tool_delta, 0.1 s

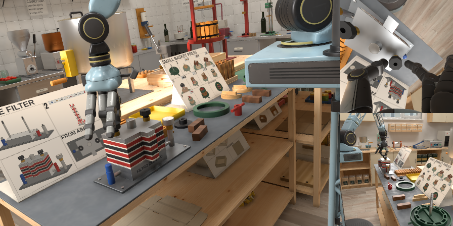R -211 282 867, 0 100 0, -10 0 -100, 44, tips 0 -35 176, 30 125 157, 0 32 178, -30 123 158. Base. Camera 472, -4 30 95, 99 13 0

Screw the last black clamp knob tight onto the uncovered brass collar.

R501499499500500501495t500504500i500500500m500497500r500501499 B500500500
